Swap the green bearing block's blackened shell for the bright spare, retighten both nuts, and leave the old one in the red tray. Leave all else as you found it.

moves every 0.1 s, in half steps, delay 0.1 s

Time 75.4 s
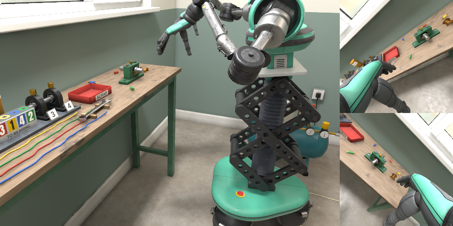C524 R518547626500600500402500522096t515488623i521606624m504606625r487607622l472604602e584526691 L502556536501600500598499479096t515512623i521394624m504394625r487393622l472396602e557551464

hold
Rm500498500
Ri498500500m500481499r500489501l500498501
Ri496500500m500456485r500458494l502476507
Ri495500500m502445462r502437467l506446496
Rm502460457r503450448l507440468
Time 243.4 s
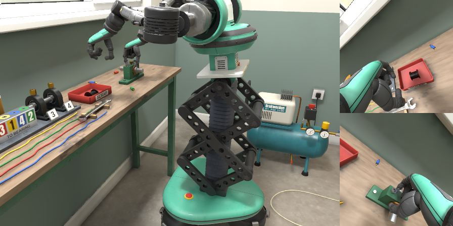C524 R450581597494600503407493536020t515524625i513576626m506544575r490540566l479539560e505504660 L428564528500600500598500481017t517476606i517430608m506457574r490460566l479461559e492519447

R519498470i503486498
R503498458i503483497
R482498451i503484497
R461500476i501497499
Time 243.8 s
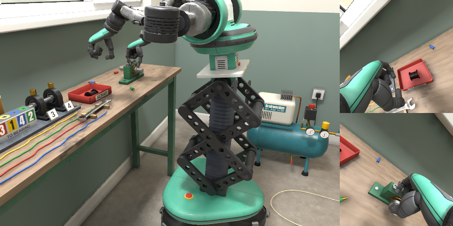C524 R452581594494600502407493537015t515524625i515565625m506543574r490540566l479539560e504504658 L428564529499600500598500481017t517476606i517430608m506457574r490460566l479461559e491519447

R460500505i499506502
R481500526i499508502
R503498531
R510498524i499503500
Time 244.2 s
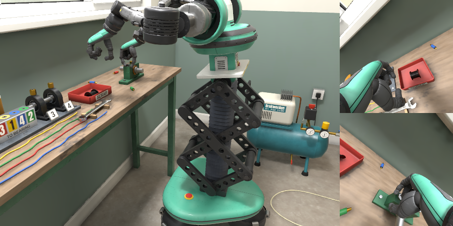C524 R445582592494600503407494536015t515524625i516566625m506544575r490540566l479539560e502505656 L428564528500600500598500481017t517476606i517430608m506457574r490460566l479461559e492519447

R509500517
R511500513
R514500512
R518500505i500495499
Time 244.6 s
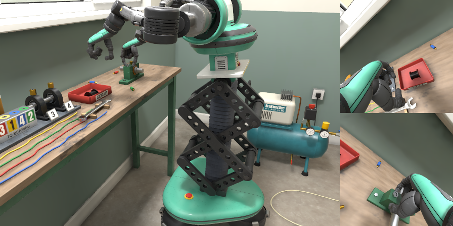C524 R447581596494600502407493535019t515524625i515573626m506544575r490540566l479539560e505504660 L428564528500600500598500481017t517476606i517430608m506457574r490460566l479461559e492519447

R519500499i500493499
R518500492
R517500486i501490499e497490494
R520500477i502488499e492492486
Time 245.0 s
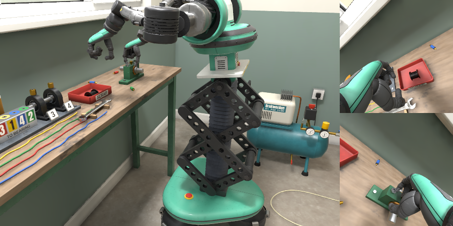C524 R449581597494600502407493536020t515524625i514575626m506544575r490540566l479539560e506504661 L428564528500600500598500481017t517476606i517430608m506457574r490460566l479461559e492519447

R519500470i502486498
R505498459i503483498
R486500451i503481497
R464498457i503483497
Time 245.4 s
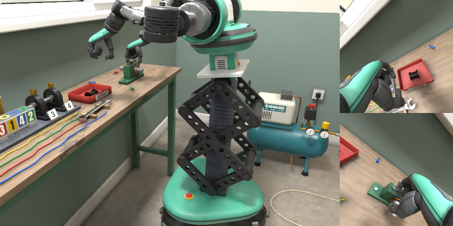C524 R452582596494600504408493539020t515524625i513575626m506543574r490540566l479539560e504503658 L428564529500600500598500481017t517476606i517430608m506457574r490460566l479461559e491519447

R454498467i504483496
R464500475
R493502487501500498500t500501500 B500500500
Ri501499500
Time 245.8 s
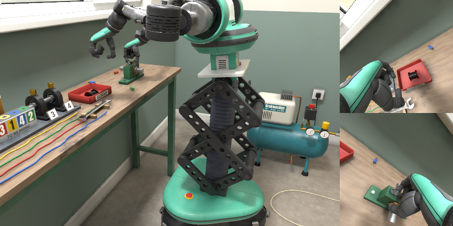C524 R448582598495600504409493540012t515524625i516559623m506543574r490540566l479539560e504504657 L429563530499600499598501481017t517476606i517430608m506457574r490460566l479461559e491519447

Ri501501501
Ri501504502
Ri501505502
R493500484i501507502
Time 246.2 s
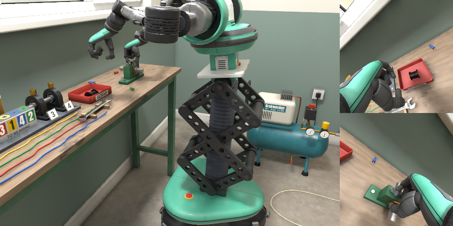C524 R449582598496600506410494543011t515525625i516559623m506543575r490540566l479539560e503503657 L428564529499600500598501481017t517476606i517430608m506457574r490460566l479461559e491519447

R495500488i501508502
R497500489i501509502
R498498492i501510502
R497498494i501510502
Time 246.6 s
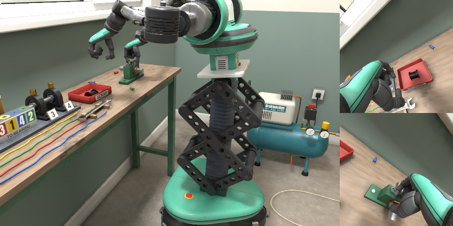C524 R449582598496600506409494542013t515525625i516562624m506544575r490540566l479539560e504503658 L428564529499600500598500481017t517476606i517430608m506457574r490460566l479461559e491519447

R496500495i501510502
R497500496i500510501
R499500497i500509501
Ri500505500
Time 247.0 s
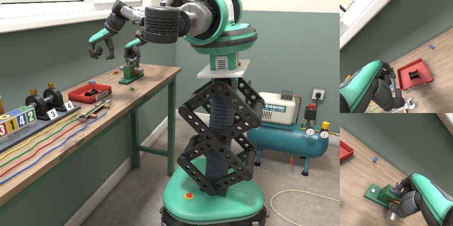C524 R450581598496600505409494542017t515525625i515570626m506544575r490540566l479539560e504503658 L428564529500600500598500481017t517476606i517430608m506457574r490460566l479461559e491519447

hold
R502496501497492501500i500499500
R503492504495486502500i500498500
R503482504496488503500i501496500
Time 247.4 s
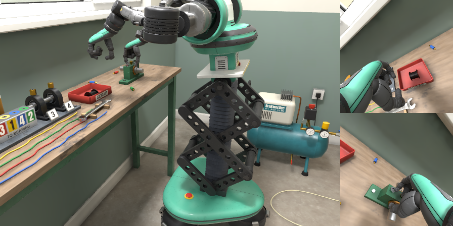C524 R450581598495600505408494540019t515525625i515575626m506544575r490540566l479539560e505503659 L428564529500600500598500481017t517476606i517430608m506457574r490460566l479461559e491519447

R499474502i501495500
R481478494i500496500
R460490485
R467498486
